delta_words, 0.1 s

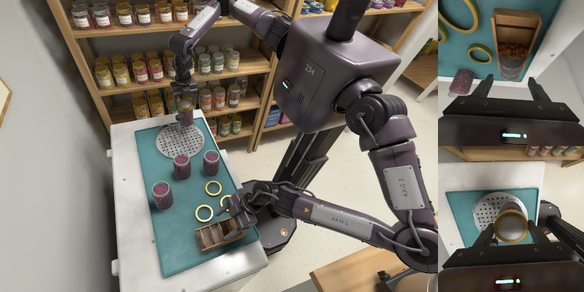R -118 688 823, 0 100 1, 91 0 40, 74. L 67 767 279, -58 79 -22, 36 0 -93, 76. Base. Camera 1729, 5 77 64, 100 -7 0

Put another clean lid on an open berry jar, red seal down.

R right 3 up 2 near 1 close 9 L left 3 down 11 near 1 B500500500
